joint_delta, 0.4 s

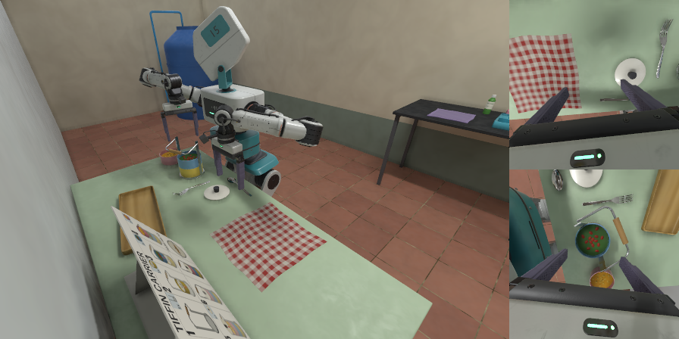R joints 119 28 -87 119 120 -91 18, 305 -67 211, 0 0 -100, 96 -28 0, 128. L joints 114 80 -96 126 104 -102 48, 330 341 152, 0 0 -100, 0 -100 0, 128. Torso joints 271. Base. Camera 791 1009 666, -57 -64 -51, -74 67 -2

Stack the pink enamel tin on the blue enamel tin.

R489700500573489442394500 B500500500
